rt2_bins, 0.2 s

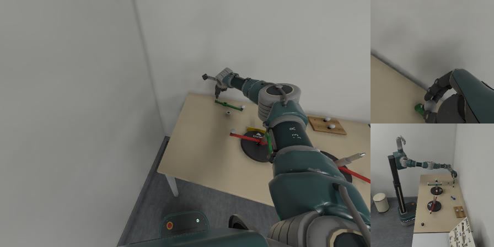R 769 -320 72, 0 0 -100, 91 -42 0, 16, tips 12 30 124, 24 58 125, 5 63 125, -10 43 56, -22 42 51. Base. Head -8 52. Camera 130 -15 629, 61 -8 -79, -14 -99 0

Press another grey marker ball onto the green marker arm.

0 132 126 122 129 131 128 254 129 129 127 128 128 128 128 128 128 128 128 128 128 128 128 128 128 128 128 128
